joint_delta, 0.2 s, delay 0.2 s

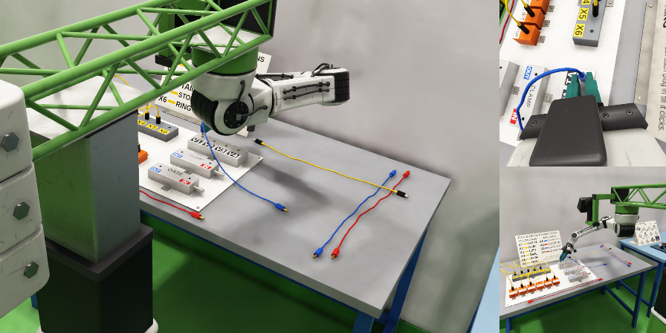R joints 25 86 -110 105 116 -35 -49, 755 312 935, -24 67 -70, 94 33 0, 15. Torso joints 471. Base. Camera -636 -584 1813, 76 39 -53, 50 -86 8

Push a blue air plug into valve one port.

R498489497491494499494485 B500500500
